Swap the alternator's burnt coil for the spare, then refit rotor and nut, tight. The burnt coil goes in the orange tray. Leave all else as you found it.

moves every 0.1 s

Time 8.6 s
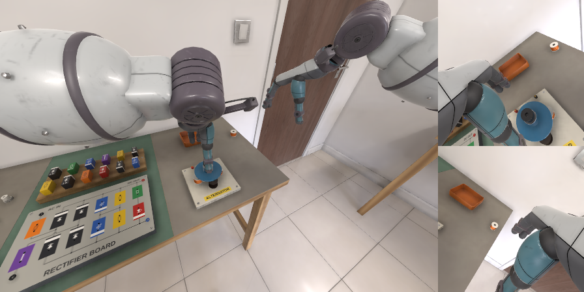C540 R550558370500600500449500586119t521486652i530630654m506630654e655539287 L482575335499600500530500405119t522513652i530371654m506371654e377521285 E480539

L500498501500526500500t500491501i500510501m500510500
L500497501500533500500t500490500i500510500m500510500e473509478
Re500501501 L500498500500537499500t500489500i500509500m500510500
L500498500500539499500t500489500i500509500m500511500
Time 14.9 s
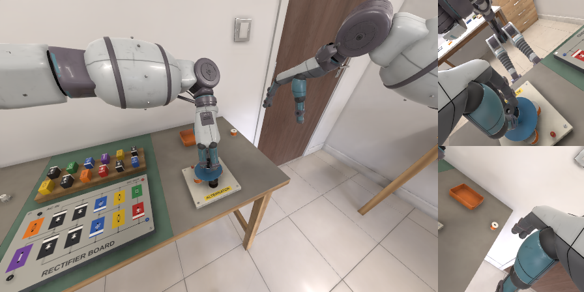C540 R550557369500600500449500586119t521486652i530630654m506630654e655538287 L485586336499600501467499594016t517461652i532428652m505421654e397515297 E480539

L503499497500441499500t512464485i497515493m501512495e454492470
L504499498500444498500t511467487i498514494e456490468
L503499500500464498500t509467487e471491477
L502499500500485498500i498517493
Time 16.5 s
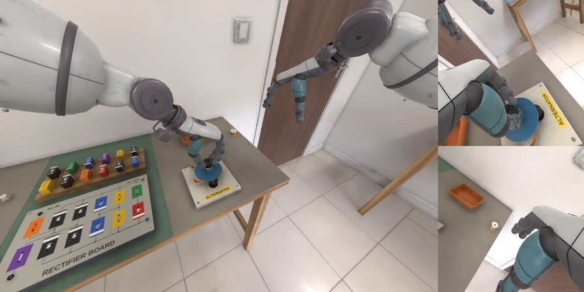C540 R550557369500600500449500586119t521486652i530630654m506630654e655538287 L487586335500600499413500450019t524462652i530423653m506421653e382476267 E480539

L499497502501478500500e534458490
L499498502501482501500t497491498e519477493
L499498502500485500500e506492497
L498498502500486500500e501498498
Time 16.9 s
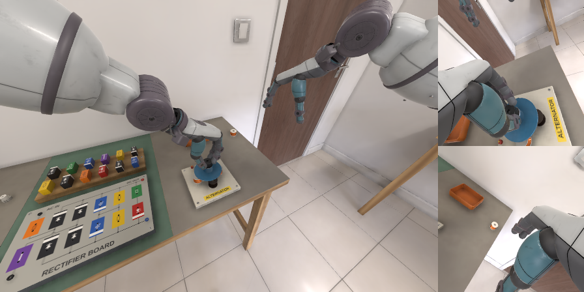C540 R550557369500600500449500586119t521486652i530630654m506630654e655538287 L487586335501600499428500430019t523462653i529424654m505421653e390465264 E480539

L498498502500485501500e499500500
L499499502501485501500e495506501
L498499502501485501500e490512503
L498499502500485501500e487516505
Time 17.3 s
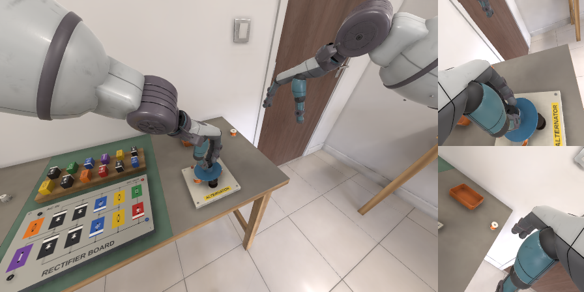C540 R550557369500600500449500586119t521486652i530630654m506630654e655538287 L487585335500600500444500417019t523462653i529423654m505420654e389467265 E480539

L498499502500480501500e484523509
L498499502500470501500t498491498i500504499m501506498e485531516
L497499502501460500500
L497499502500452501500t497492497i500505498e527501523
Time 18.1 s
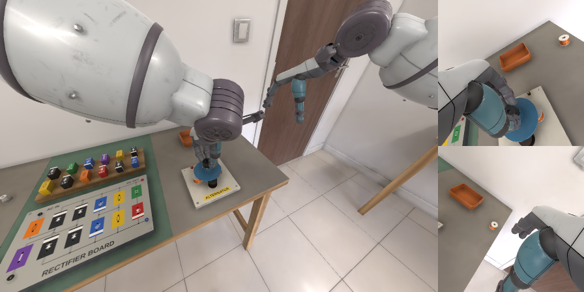C540 R550557369500600500449500586119t521486652i530630654m506630654e654538287 L487585337502600501559499419020t522462652i530424653m506421654e399480283 E480539

L496500499499442502500
L497499498499441502500
L498499497499441502500t497488497i499503499m500503498e536512521
L497499497498449501500
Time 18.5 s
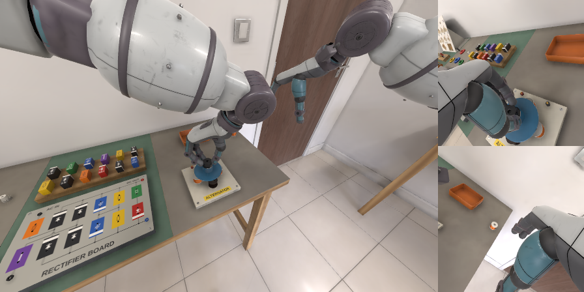C540 R550557369500600500449500586119t521486652i530630654m506630654e655538287 L486585337501600502599499488020t523463653i530424653m506421653e414487293 E480539

L498499497498463501500e519507510
L499499496498474501500e525483499
L500499496498479501500e544453486
L500498496499480501500e557441477
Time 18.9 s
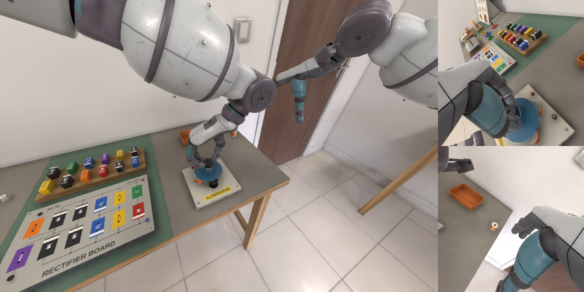C540 R550557369500600500449500586119t521486652i530630654m506630654e655538287 L486586337500600501597500525020t523464653i530424653m506422652e426481293 E480539

L500497497499480500500e557450477
L500498497499486500500e537471485
Lt496489497
hold
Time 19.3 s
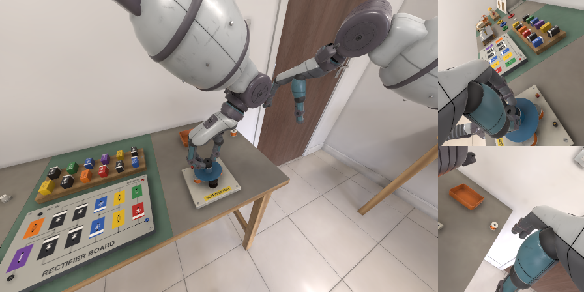C540 R550557369500600500449500586119t521486652i530630654m506630654e655538287 L486586337500600501591500541021t522464653i530424653m506421653e441468287 E480539

L500498497
Lt497491498i500502500m500503499
L500499497t499497499i500501500m500501500
L500500497500502500500t501500500i500499500m500499500
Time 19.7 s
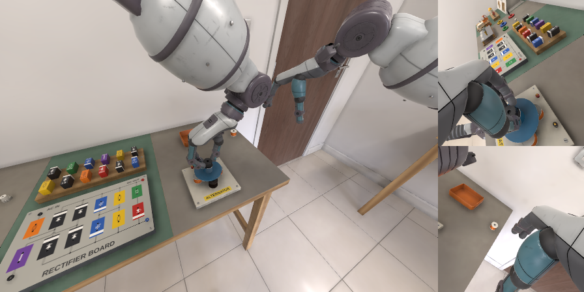C540 R550557369500600500449500586119t521486652i530630654m506630654e655538287 L485586337500600501591500541022t522465653i530424654m506421653e441468287 E480539

L500501497499505500500t500501500e494502501
L500502497499509500500i500499500m500499500e488506503
L500503497499526500500t498500500i500499500m500498500e467519508
L501503498499545500500t498501499i500497500m500497500e443534512
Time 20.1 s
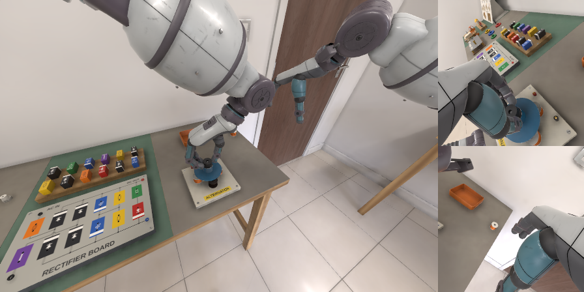C540 R550557369500600500449500586119t521486652i530630654m506630654e655538287 L485586336500600500599500517026t523467653i530422654m506420653e435470289 E480539

L501502498499557500500t498501499i500497500m500498500e427550514
L500500499500559500500e429546506
L501500499500559500500e432540497
L502499499500559500500e432540490
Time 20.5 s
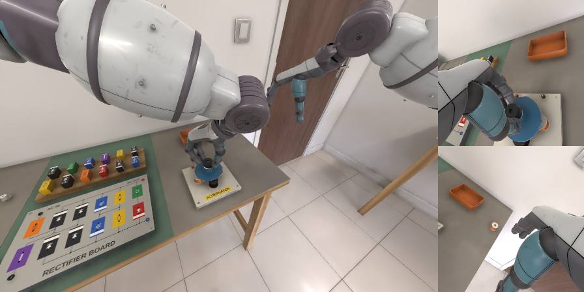C540 R550557369500600500449500586119t521486652i530630654m506630654e655538287 L486586336500600499580500440029t522469653i530419654m506418653e408488292 E480539

L502500499500559500500t500499500
L500500499501559499500t500500501
L500500499501558499500e439518467
L499499498500556499500
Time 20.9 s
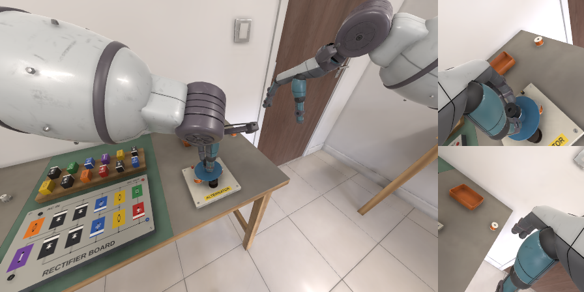C540 R550557369500600500449500586119t521486652i530630654m506630654e655538287 L486586336499600500512500401030t522469653i530418654m506418653e384498283 E480539

L499499499500551499500e453518468
L499500499500547498500t500500499
L500500500500543498500e471512477
L499500500500539499500
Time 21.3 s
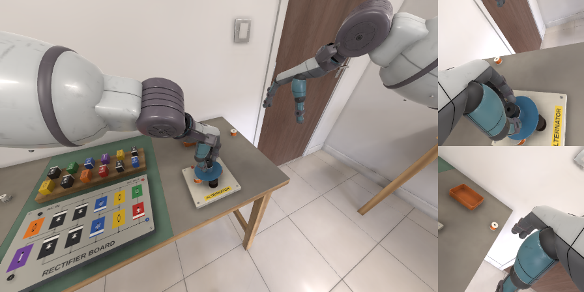C540 R550557369500600500449500586119t521486652i530630654m506630654e655538287 L486586335499600500450499413030t522468653i530418654m506418653e369504272 E480539

L499499500501535499500
L499499500500533499500
L499500501500532499500
L500500501500532499500e491541505
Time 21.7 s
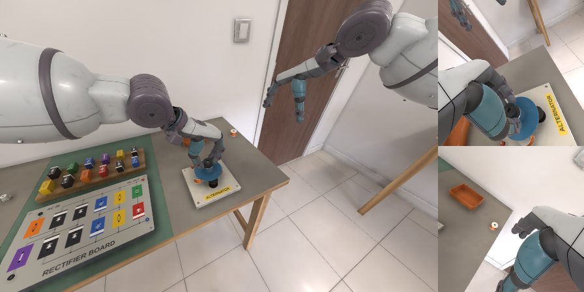C540 R550557369500600500449500586119t521486652i530630654m506630654e655538287 L486586335499600500417500444030t522469652i530419654m506418653e364508270 E480539

L500501501500533499500e492562510
L499501501499533499500i500498501m500498501
L498502501499535500500t500501501i500497501
L500500500500539500500i500497501m500497502
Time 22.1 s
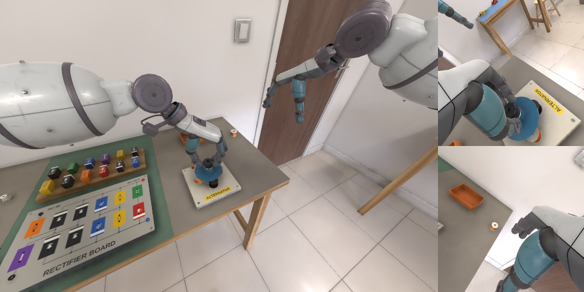C540 R550557370500600500449500586119t521486652i530630654m506630654e655538287 L486586335500600501401500489032t522469653i530417654m506416654e364529274 E480539

L501501500500543500500i500498500m500498501
L500500500499550501500e532523532
L500500501499555501500i500499500
L501499501499558501500e548509539
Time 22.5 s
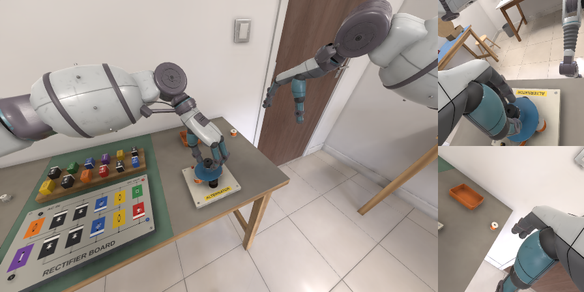C540 R550557369500600500449500586119t521486652i530630654m506630654e655538287 L486586335501600501417500556034t522470653i530415654m506415655e375539285 E480539

L501500500499559501500e549497536
L500499500500560501500e550487533
L500499501500560502500e550479529
L501499501500560502500e549456523
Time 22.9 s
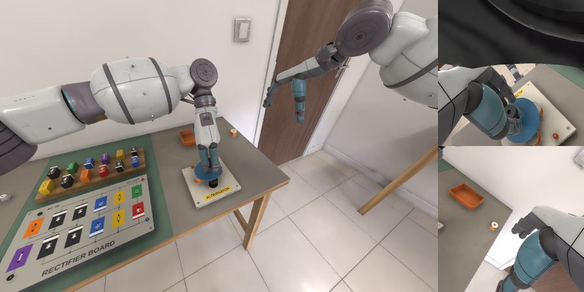C540 R550557369500600500449500586119t521486652i530630654m506630654e655538287 L486585336501600501485500599034t522470653i530415655m506415655e393536298 E480539

L501498501500557502500e546440516
L500497500500538502500
L500498500500517502500e514482503
hold
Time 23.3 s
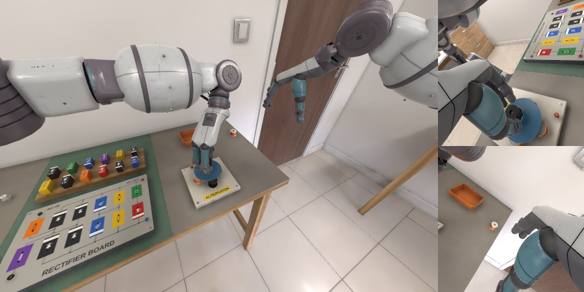C540 R550557369500600500449500586119t521486652i530630654m506630654e655538287 L486585336500600500529500596034t522470653i530415655m506415655e405521302 E480539

hold
L500501500
hold
Lt500496500i500503500m500503500
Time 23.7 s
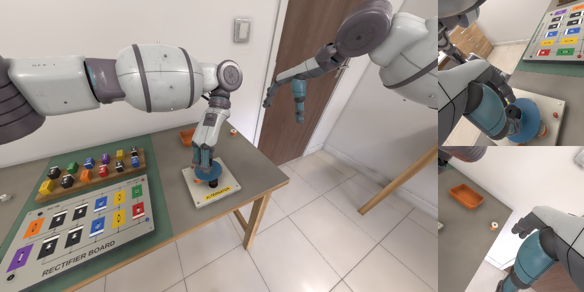C540 R550557369500600500449500586119t521486652i530630654m506630654e655538287 L486585336500600500529500596034t522470653i530415655m506415655e406520302 E480539

L500500500500499500500t500494500i500505500m500505500e499493498
Li500505500m500505500e501488498
L500500500500499500500t500500499i500505500m500505500e501486497
L500500499500499500500t500496499i500501500m500500499e501489498
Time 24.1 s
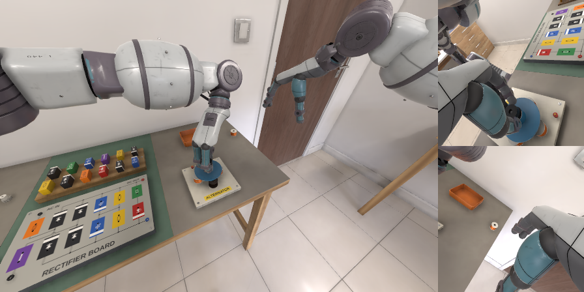C540 R550557369500600500449500586119t521486652i530630654m506630654e655538287 L486585336500600500528500596026t521468653i530421655m506421655e406517302 E480539

L499500499500498500500t501491498i500503499m500500499
L499499500500497500500t501486497i500505498m500501499
Lt501485496i500506498m500503499
L500500499500488500500t502484496i500506498m500503499
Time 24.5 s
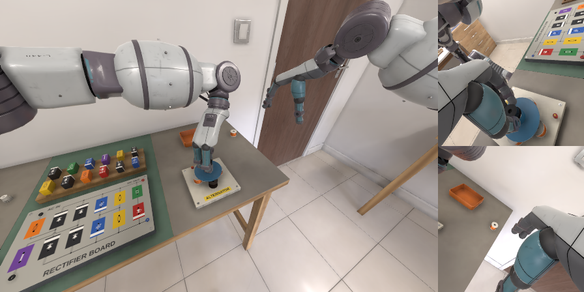C540 R550558370500600500449500586119t521486652i530630654m506630654e655538287 L486586336500600500524500597022t520465653i530422654m506422653e406516301 E480539

L500500498500467499500
L499500498500449499500t502486497e462509484
L499500498500442499500i499507498e455503478
L500500498500441499500e452499472
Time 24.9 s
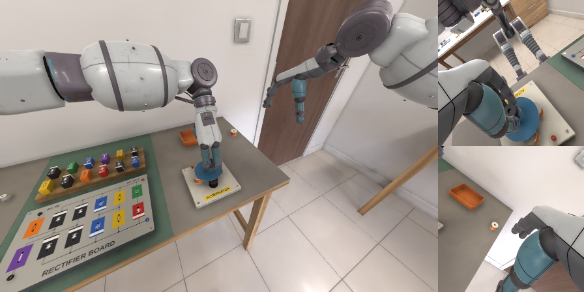C540 R550557369500600500449500586119t521486652i530630654m506630654e655538287 L486585336499600501457499590021t520464653i530422654m506422653e395517296 E480539

Re500499500 L500499498500440498500t504486497m500502500e450493467
L500500498500440498500e453485463
L500500499500441498500e457478460
L500500499500443498500e468469462
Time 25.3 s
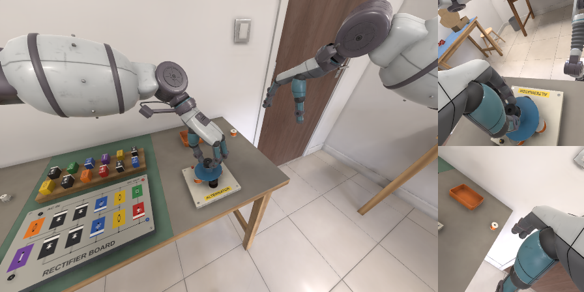C540 R550557369500600500449500586119t521486652i530630654m506630654e655538287 L486585336498600500405498530021t521463653i530422654m506422654e377511283 E480539

L500500499501448498500e479459464
L500499499501453498500e494446468
L501499499501461498500
L501499500501468498500
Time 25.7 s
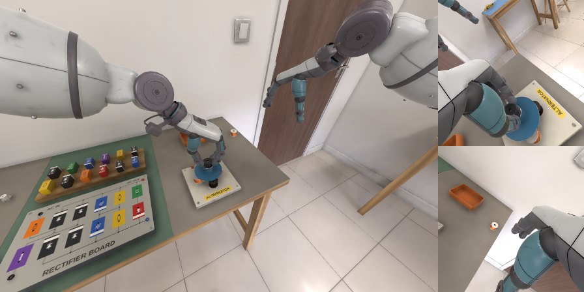C540 R550557369500600500449500586119t521486652i530630654m506630654e655538287 L486586336499600499405499469021t521463653i530421654m506422654e374491271 E480539

L501499500501472499500t502489497e528443484
L501499500501473500500e541437486
L501499500501475500500e544442487
L500498499500480500500e529465491
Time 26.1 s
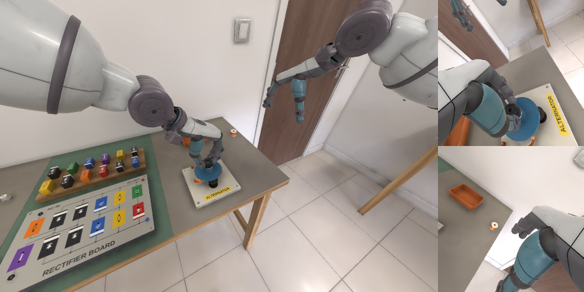C540 R550557369500600500449500586119t521486652i530630654m506630654e655538287 L486586336500600500422500437021t522463653i530421654m506422654e388468265 E480539

L500499499500484500500e511486495
L500499500500485500500e503496498
L500499500500485500500e499500500
L501499499500485500500e493507502
